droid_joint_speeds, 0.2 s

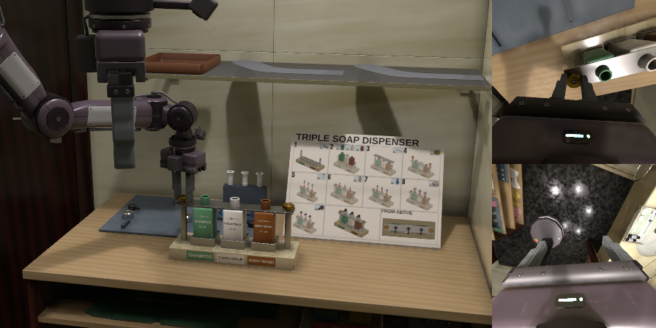R joints 0 135 -6 104 -71 42 109, 390 -469 537, 0 0 -100, 0 -100 0, 110. L joints 26 20 29 55 -52 -86 -113, 514 473 153, -1 0 -100, 76 -65 0, 27. Torso joints 927. Base. Camera 403 -1206 721, 15 95 -28, 99 -16 1

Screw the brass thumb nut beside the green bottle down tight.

[0.00, 0.00, 0.00, 0.00, 0.00, 0.00, 0.00, 0.00, 0.00, 0.00, 0.00, 0.00, 0.00, 0.00, 0.00, 0.67, 0.000, 0.000, 0.000, 0.00]
